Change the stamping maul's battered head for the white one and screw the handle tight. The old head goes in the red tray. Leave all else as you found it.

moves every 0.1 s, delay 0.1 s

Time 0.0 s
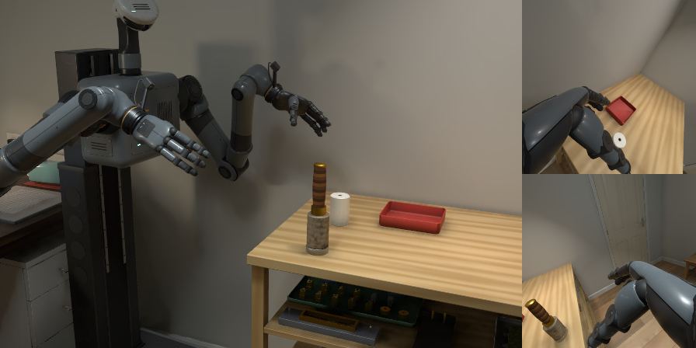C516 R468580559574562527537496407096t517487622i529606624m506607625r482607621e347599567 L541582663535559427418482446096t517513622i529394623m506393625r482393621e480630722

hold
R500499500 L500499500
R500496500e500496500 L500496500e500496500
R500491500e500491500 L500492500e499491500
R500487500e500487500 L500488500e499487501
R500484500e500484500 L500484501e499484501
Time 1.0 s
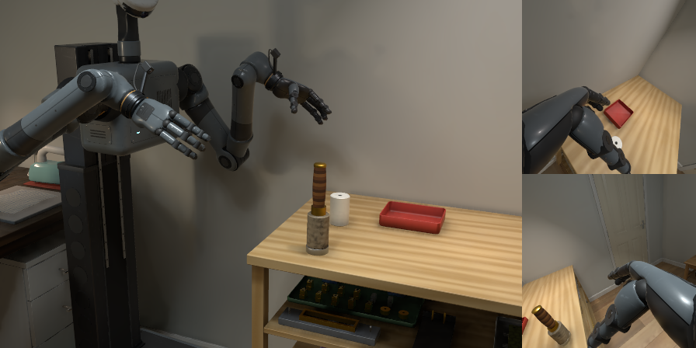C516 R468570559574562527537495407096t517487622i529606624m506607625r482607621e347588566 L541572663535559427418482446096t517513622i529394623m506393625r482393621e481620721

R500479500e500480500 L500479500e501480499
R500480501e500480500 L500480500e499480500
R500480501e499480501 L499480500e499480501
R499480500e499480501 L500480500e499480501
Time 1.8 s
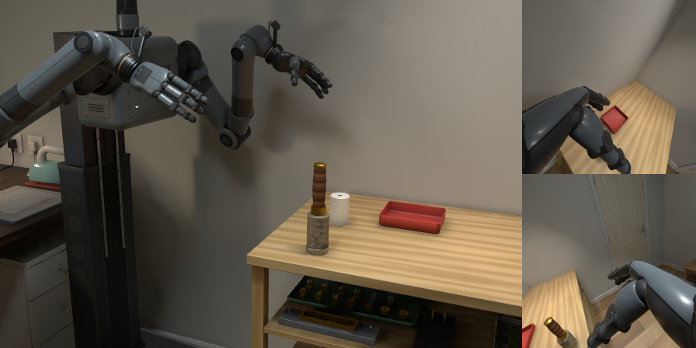C516 R468551559574562527537495407096t517487622i529606624m506607625r482607621e348570566 L541553663535559427418482446096t517513622i529394623m506393625r482393621e482601721

R500480500e500480500 L500479500e500480500
R500481500e499480501 L500480500e499480500
R500479500e500480500 L500480500e499480500
R500479500e500480500 L500480500e499480501
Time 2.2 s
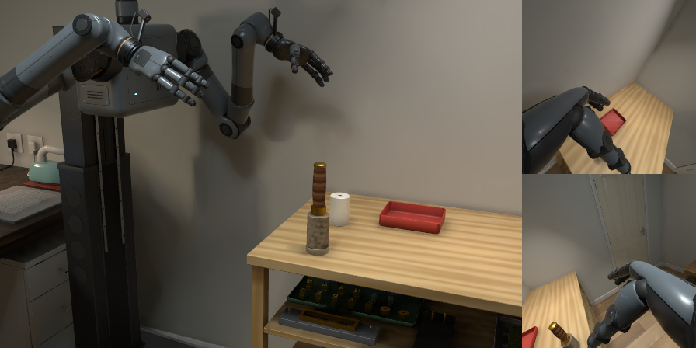C516 R468542559574562527537496407096t517487622i529606624m506607625r482607621e348561566 L541544663535559427418482446096t517513622i529394623m506393625r482393621e482592721

R500479500e500479500 L500479500e500479500
R500479501e500479500 L500478500e501479500
R500478501e500479500 L500478501e501479500
R500480500e499480501 L500480501e499480501
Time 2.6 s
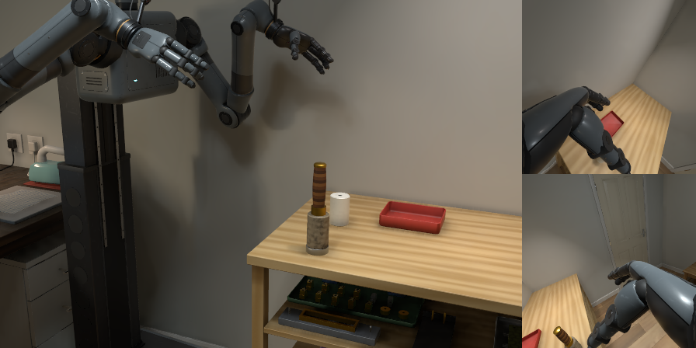C516 R468533559574562527537496407096t517487622i529606624m506607625r482607621e348552566 L541534663535559427418482446096t517513622i529394623m506393625r482393621e482583720

R500479500e499479500 L500479500e500479500
R500479500e500479500 L499479500e500480500
R500480500e500480501 L500480500e499480500
R500479500e500480500 L500479500e500479500
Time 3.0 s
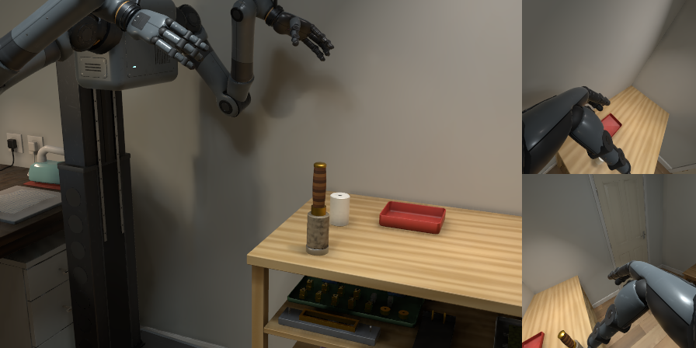C516 R468523559574562527537495407096t517487622i529606624m506607625r482607621e348542566 L541525663535559427418482446096t517513622i529394623m506393625r482393621e482574721

R500479500e500479500 L500479500e500479500
R500480500e499479500 L500480500e499480501
R500480500e499480501 L500480500e499480501
R499480500e499480501 L500480500e499480501
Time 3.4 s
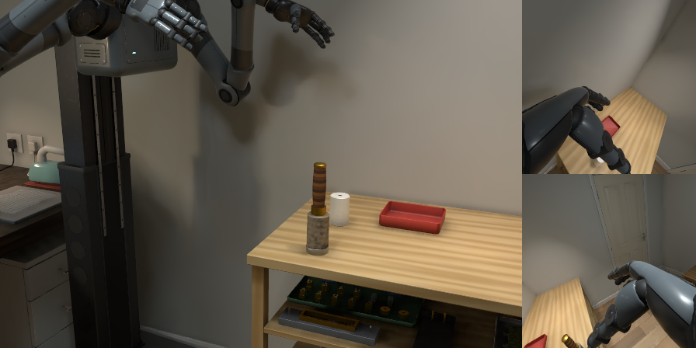C516 R468514559574562527537496407096t517487622i529606624m506607625r482607621e348533566 L541516663535559427418482446096t517513622i529394623m506393625r482393621e482564721

R499482500e499481502 L500482500e498481502
R500486501e498483503 L500486500e495483503
R500490501e499488502 L500490501e496488502
R500493500e500494500 L500494501e499494501
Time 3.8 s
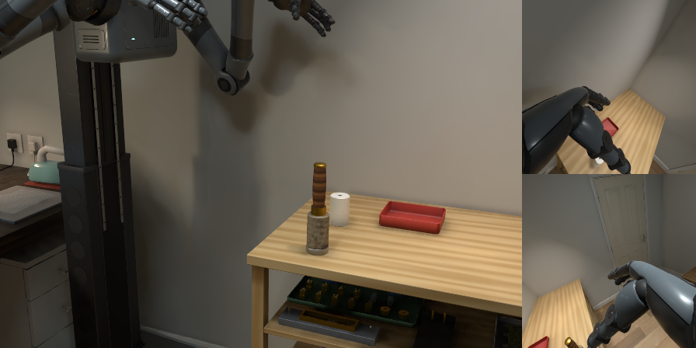C516 R468507559574562527537496407096t517487622i529606624m506607625r482607621e347525567 L541508663535559427418482446096t517513622i529394623m506393625r482393621e480556721

hold
hold
hold
B505500499
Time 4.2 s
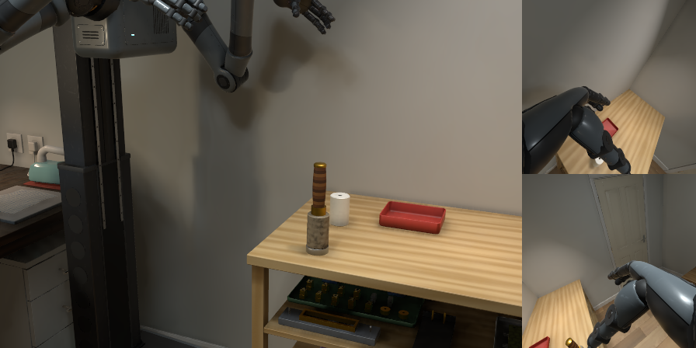C516 R468505559574562527537496407096t517487622i529606624m506607625r482607621e347523567 L541507663535559427418482446096t517513622i529394623m506393625r482393621e480555722

L499499500 B516500497
B531500495
B543500493
B552500491
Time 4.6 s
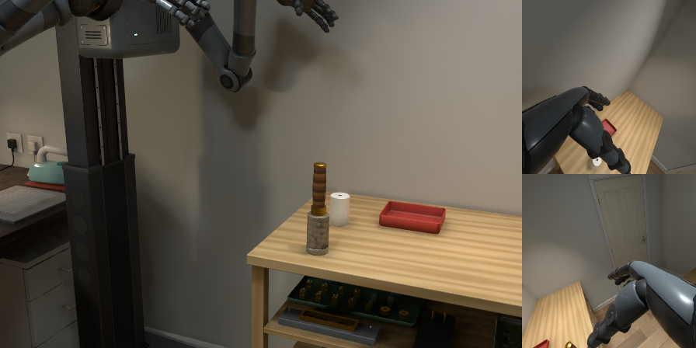C516 R471504556574562526536495407096t517487622i529606624m506607625r482607621e353523564 L544506660535558427417483447096t517513622i529394623m506393625r482393621e487554718

B557499489
B558499489
B553499491
B546500494
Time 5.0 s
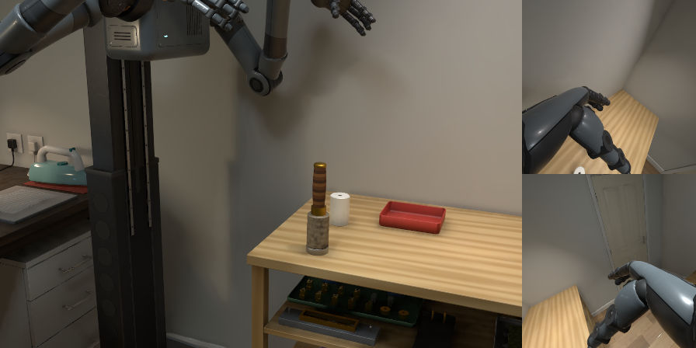C516 R492505541574562524534496406096t517487622i529606623m506607625r482607621e370523554 L568507642532559426416482449096t517513622i529394623m506393625r482393621e509554704

B535500495
B521500496
hold
hold
